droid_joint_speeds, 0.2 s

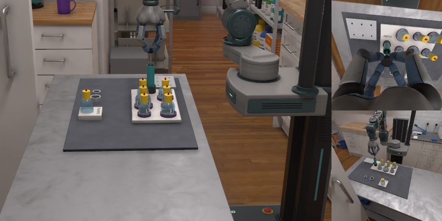R joints 71 -74 5 110 0 64 -46, 446 -140 208, 0 0 -100, 65 76 0, 25, tips 0 -22 156, 22 0 156, 0 22 157, -22 0 157. Torso joints 590. Camera 539 1809 743, -7 -92 -38, -100 7 2

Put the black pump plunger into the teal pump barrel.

[0.30, -0.34, 0.35, 0.06, 0.00, -0.41, 0.03, 0.94, 0.000, 0.000, 0.000, 0.000, 0.000, 0.000, 0.000, 0.000, 0.000, 0.000, 0.000, 0.000, -0.007]
